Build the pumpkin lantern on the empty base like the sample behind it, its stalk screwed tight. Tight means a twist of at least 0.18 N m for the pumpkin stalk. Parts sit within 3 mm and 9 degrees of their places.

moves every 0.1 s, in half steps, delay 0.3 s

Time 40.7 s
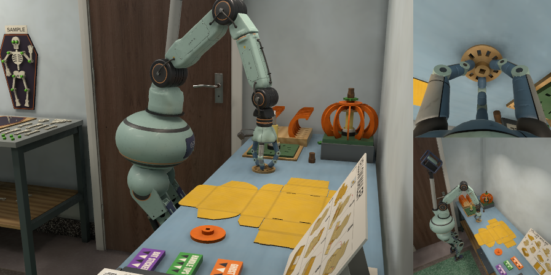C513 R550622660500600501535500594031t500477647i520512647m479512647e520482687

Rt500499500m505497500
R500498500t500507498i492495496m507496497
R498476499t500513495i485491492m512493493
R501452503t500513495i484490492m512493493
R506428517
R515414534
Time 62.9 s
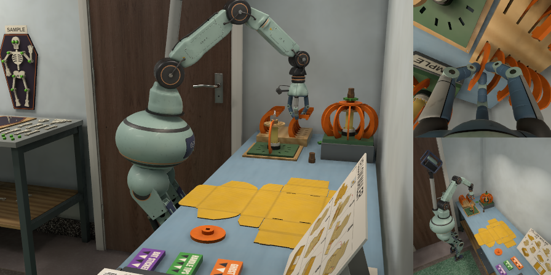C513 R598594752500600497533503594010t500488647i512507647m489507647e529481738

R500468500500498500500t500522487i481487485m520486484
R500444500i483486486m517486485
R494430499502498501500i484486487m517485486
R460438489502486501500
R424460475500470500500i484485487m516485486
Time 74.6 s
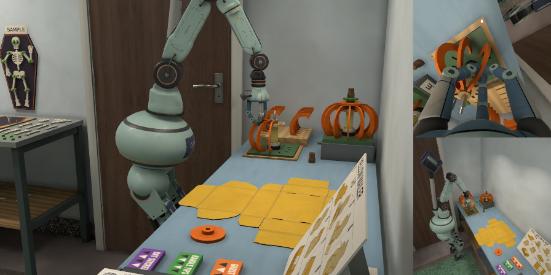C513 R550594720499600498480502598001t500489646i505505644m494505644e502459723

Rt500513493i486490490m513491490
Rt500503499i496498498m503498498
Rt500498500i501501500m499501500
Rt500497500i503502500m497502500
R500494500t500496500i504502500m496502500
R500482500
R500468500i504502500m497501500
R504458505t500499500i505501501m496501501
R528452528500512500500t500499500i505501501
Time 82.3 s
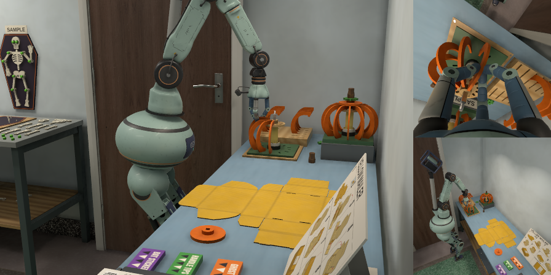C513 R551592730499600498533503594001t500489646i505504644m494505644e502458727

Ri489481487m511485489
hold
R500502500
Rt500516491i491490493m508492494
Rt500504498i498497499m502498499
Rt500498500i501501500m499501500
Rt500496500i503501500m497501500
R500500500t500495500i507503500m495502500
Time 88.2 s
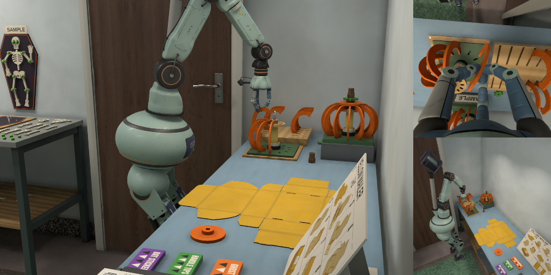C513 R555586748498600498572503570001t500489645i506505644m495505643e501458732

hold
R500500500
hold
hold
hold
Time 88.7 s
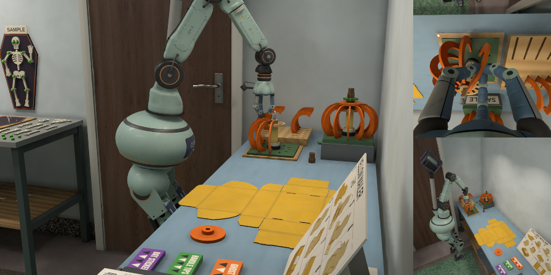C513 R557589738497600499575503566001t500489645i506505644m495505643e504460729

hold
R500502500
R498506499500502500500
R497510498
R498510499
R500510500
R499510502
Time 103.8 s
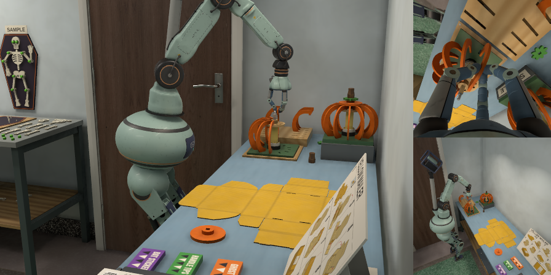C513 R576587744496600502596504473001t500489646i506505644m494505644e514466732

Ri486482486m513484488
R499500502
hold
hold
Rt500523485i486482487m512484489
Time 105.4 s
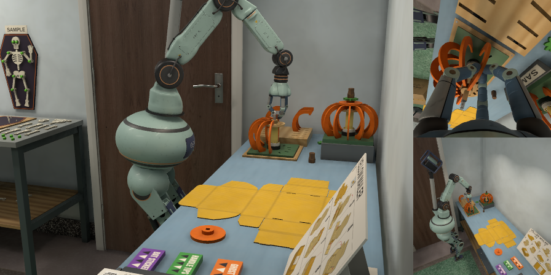C513 R575592740495600500594504466001t500489646i506505644m494505644e517468731

Ri490481489
hold
R500502500
Ri491482489m508484491
Rt500521488i492485491m507487493
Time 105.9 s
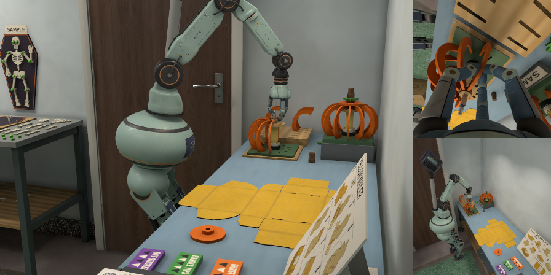C513 R575594740496600500594504466002t500489646i506505645m494505644e518469731

Rt500509496i496494497m503495498
Rt500499500i501500500m499500500
Rt500497500i502501500m498501500
Rt500496500i504502500m496502500
R500494500t500495500i507504501m493503501
R500484500t500495499i508504501m492504501
R500470500t500498499i506502501m494502501
R503460502500498500500m497501501
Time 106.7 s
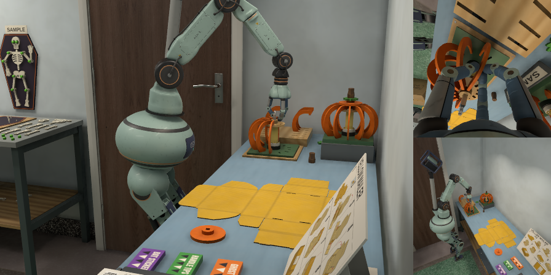C513 R575594740495600500594504466007t500485647i508506645m492506644e518469731

R516456516500482500500
R530458536500460500500
R544472553500440500500
R551490564502430501500
R554500566503426499500
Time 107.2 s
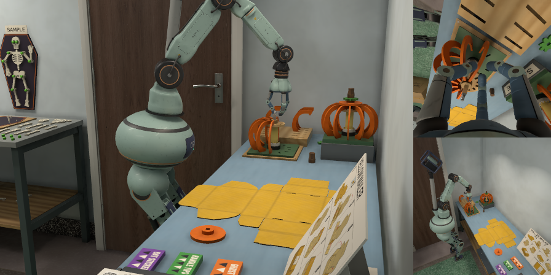C513 R576586742496600500596504472021t500481646i515509646m484509646e514466731

R553500565501426498500
R550500566501426498500
R552500567500426500500
R554502566500426500500
R553502565502426501500
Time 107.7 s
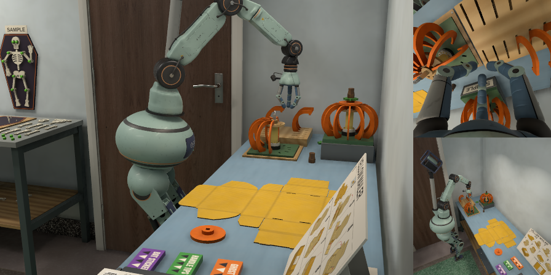C513 R590582758497600498594504534021t500481646i516509646m484509646e521473739

R549502560502430501500
R541504553501440498500
R529514537501458498500
R517526519500478500500
R506522506500490500500
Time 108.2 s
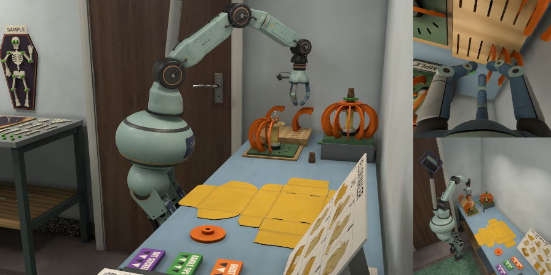C513 R603583776497600496551505586021t500481646i516509646m484509646e531485749

hold
hold
hold
hold
R500516500501502498500
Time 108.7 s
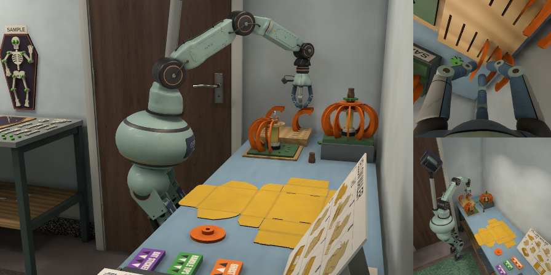C513 R608587781498600496531504595021t500481646i516509646m484509646e534492752

R500530500
R500536500
R500534500
R500522500
hold
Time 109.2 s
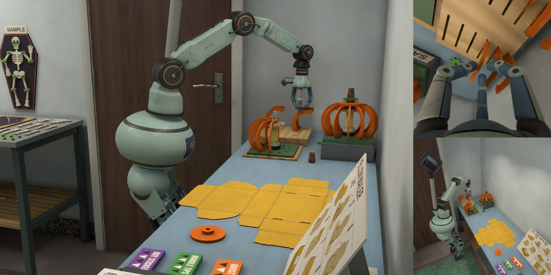C513 R608590781499600497532504595021t500481646i516509646m484509646e534492752

hold
hold
Rt500504500i497498500m503498500
R500500500500502500500
Rt500504500i497498500m504498500
Rt500504500i496498500m504498500
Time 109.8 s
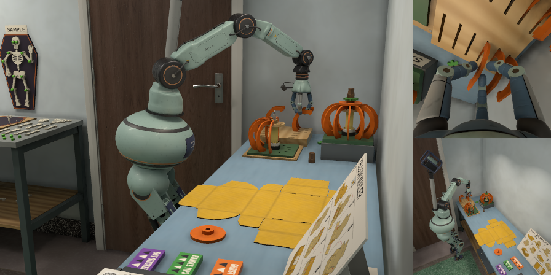C513 R608595781499600497532504595021t500481646i516509646m484509646e536494753

Rt500504500m504498500
Rt500502500i496498500m504498500
Rt500503498i496497497m504497497
R500498500t500511494i486491491m513491491
R499486502t500519489i479487484m521487484
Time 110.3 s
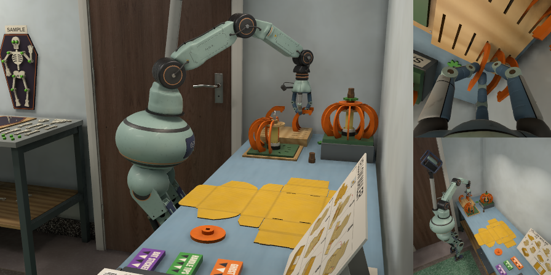C513 R608595781499600497533504594010t500487647i511507646m489507647e536494753

R499468502500498500500t500520488i481487485m519487485
R500444500t500520488m518487486
R499428495500504500500t500520488i483487486
R491428479500528500500i483486486m517486486
R484436459500556500500i481487485
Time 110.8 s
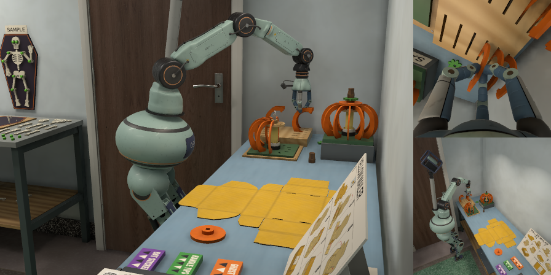C513 R608591781499600496532504595002t500489645i506505644m494505644e535493753

R479454444501574498500
R476474438503582499500
R475488435503586499500
R475496431502586501500m516486487
R474504432500584500500
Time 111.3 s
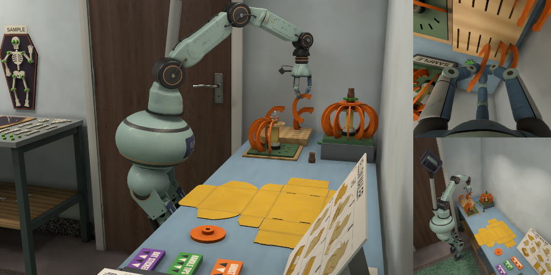C513 R605574773499600497563503577001t500489645i506505644m495505644e528482747

R475510435499586502500
R473520438501586503500t500519489m520487485
R473532443502586501500
R470542448499584502500
R468548452501584503500
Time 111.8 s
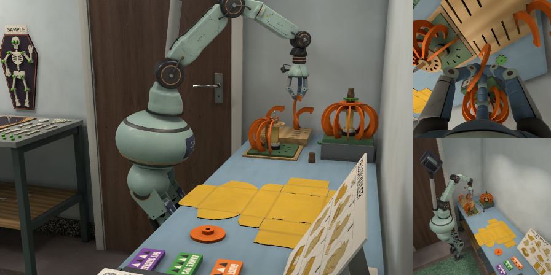C513 R598574755498600500600502508001t500489645i505505644m494505644e523474737

R465548452501574503500m519487484
R462544453499560502500
R463532460500536500500
R468518472500512500500
R479508484
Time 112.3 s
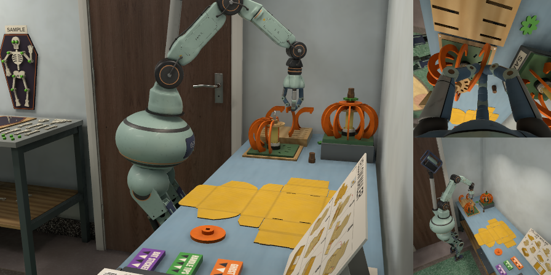C513 R589585741497600503577504436001t500489645i506505644m495505644e521471731

hold
hold
hold
hold
hold
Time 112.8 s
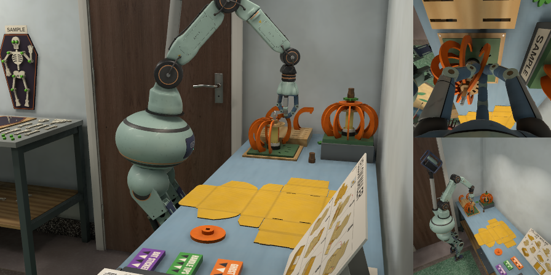C513 R583590734497600503566504425001t500489645i506505644m495505644e519470728

hold
R499502502500502500500
R500506504498502499500
R500508504498502499500
R501508503
R500510500
R500510500
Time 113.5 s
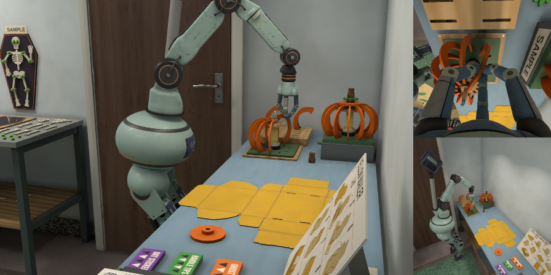C513 R583590735498600502565503424001t500489645i506505644m495505644e519470728

R500510500
R500508500
R501508498
R501506498503500499500
R502504497
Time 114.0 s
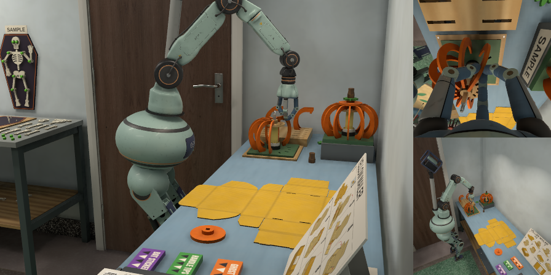C513 R583593735498600502565503424001t500489645i506505644m495505644e520471728

R501502498502500501500
hold
hold
hold
Rt500510495i490493493m510493493
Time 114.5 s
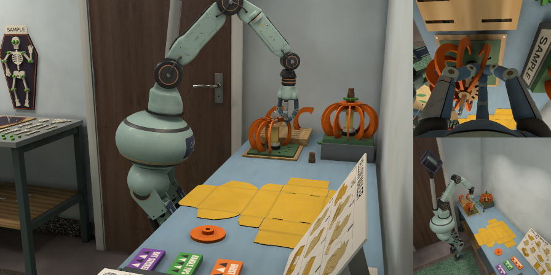C513 R583594735498600503565504424001t500489645i506505644m495505644e521472728

Rt500500499i499500500m501500500
R500500500500502500500t500498500i502501500m498501500
R500498500t500496500i503502500m497502500
R500492500500500500500i503502500m497501500
R501482498500498500500i502501500m498501500
R501468498i503501501m496502501
R501460503500496500500t500499500i505501501m495502501
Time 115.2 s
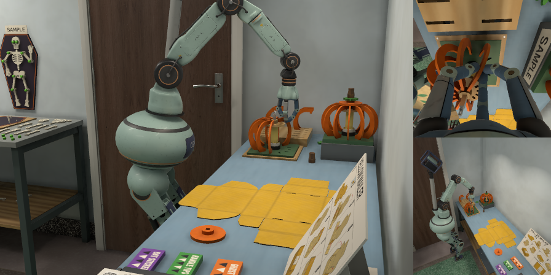C513 R583594735497600504564504423007t500485646i508506644m493506644e521472728

R497456529500474500500t500498501i505502502m495502502
R495460557498448499500m496501502
R495476578499430497500i503501501
R496492588499422497500m498500500
R494500591498418499500
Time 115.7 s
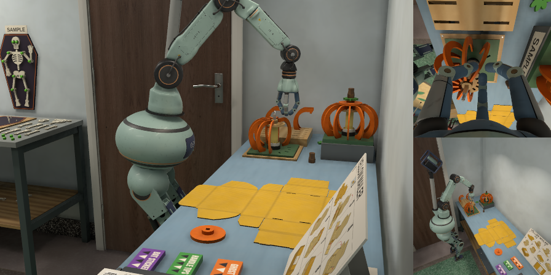C513 R583586737497600503571504429016t500483646i513508645m487509645e517468729

R492502590500416500500m499500500
R492502590500416500500
R493500588500418500500
R492500590500418500500
R492500590500418500500
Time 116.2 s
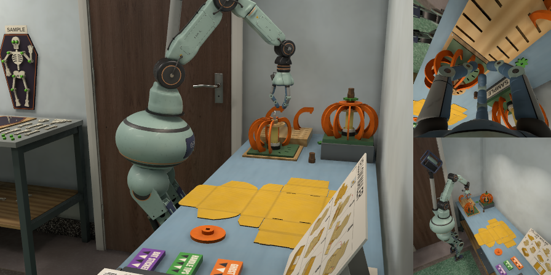C513 R581582760498600500600502494020t500482647i516509646m484509646e516468738

R492500590499418502500
R492500590499420502500
R494502587499424502500
R495504578499432502500
R495518553500454500500
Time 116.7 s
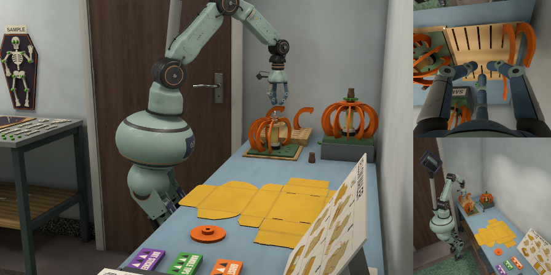C513 R579582784498600497575503566021t500482647i516509646m484509647e517472750

R497528526502476501500
R498520511502490501500
hold
hold
hold
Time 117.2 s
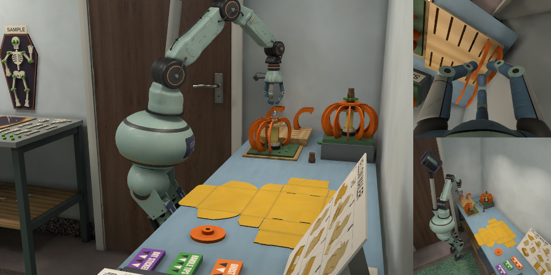C513 R577586801499600496532505594021t500482647i516509646m484509647e519477759

hold
R501516498
R503530499
R502536501
R502534501
R500520500
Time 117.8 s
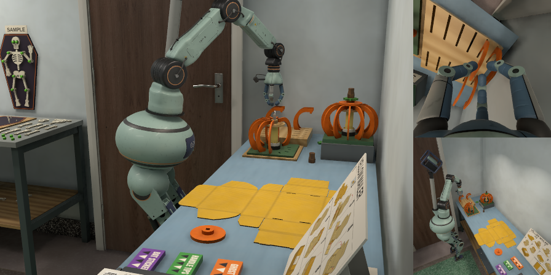C513 R577588801499600496531504595021t500482647i516509646m484509647e520478760

R500506500
hold
hold
R500500500501502498500t500505500i496498500m504497500
hold
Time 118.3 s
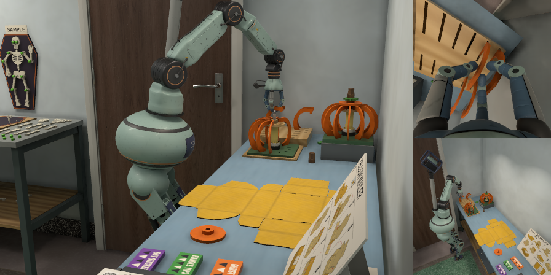C513 R578595801499600496531504595021t500482647i516509646m484509647e522481761

Rt500506500i496498500m505497500
Rt500505500i496498500m505498500
Rt500501500i496498500m504498500
Rt500505498i496497498m505496497
Rt500513493i487491491m514491490
R500498500t500520488i480487485m521487484
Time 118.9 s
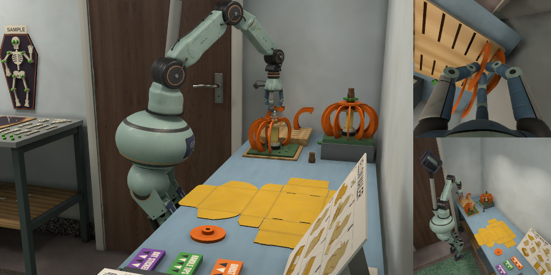C513 R578595801499600497532503595011t500487647i512507647m488507647e522481761

R500484500i483488487m517487487
R500468500t500520487i483487486m516486486
R500446500t500520487i483486486m516485486
R500430496500504500500
R510436471500526500500
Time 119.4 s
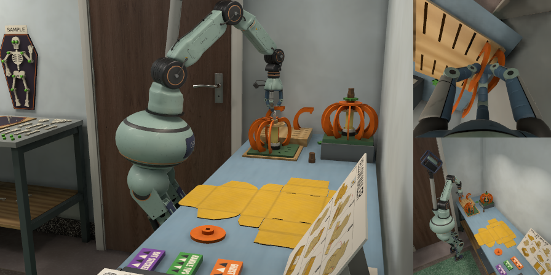C513 R578593801499600496532504595002t500489646i506506644m495506644e521480761

R521456443500552500500
R529482425503568499500
R531498418503576499500i484485486m515484486
R532504417501578498500
R530504416500578500500
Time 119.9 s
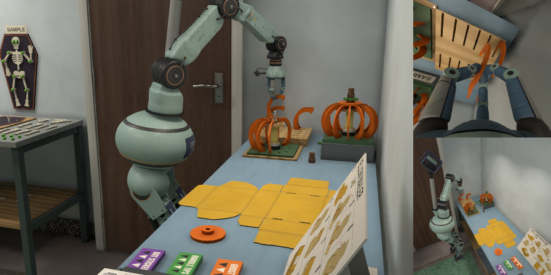C513 R580578795499600497550503586002t500490646i506506644m495506644e517474755

R530506416500580500500
R530506416501580498500t500521487i484485486m514484487
R531506418501578498500
R529506417500580500500
R526510418500580500500i485484487
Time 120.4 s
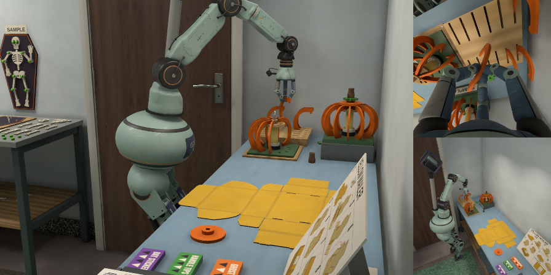C513 R588579773498600500595502530002t500489646i506505644m495505644e520473744

R522510421500580500500
R515512421502582501500m513483488
R505516422502584501500
R495520424501584503500
R488522429501582503500
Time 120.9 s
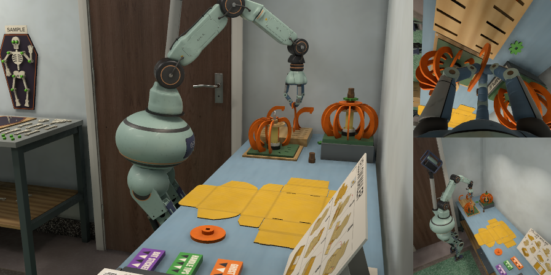C513 R596581751499600501590502457001t500489646i506505644m495505644e523474735

R474524437501574503500t500522486i486484487m512483488
R463524444499560502500
R459518463500536500500
R462512483500514500500
R475506495i487484488m511483489
